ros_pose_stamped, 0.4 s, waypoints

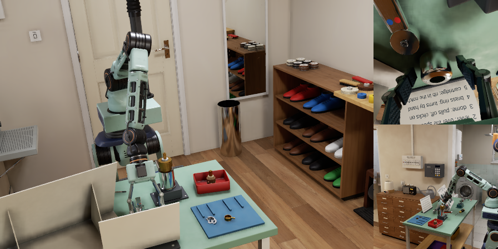R 666 -68 30, 59 -7 -81, 10 99 -1, 83. Base. Camera 1865 -289 838, -88 29 -37, 34 94 -8
pose: {position: {x: 0.6659, y: -0.0682, z: 0.0304}, orientation: {x: 0.046, y: 0.950, z: -0.021, w: 0.309}}
gripper: {position: 0.0830}
base: {forward: 0.0000, left: 0.0000, turn_left: 0.000}

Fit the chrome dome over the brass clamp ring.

pose: {position: {x: 0.6661, y: -0.0683, z: 0.0301}, orientation: {x: 0.046, y: 0.950, z: -0.021, w: 0.309}}
gripper: {position: 0.0450}
base: {forward: 0.0002, left: -0.0002, turn_left: 0.000}
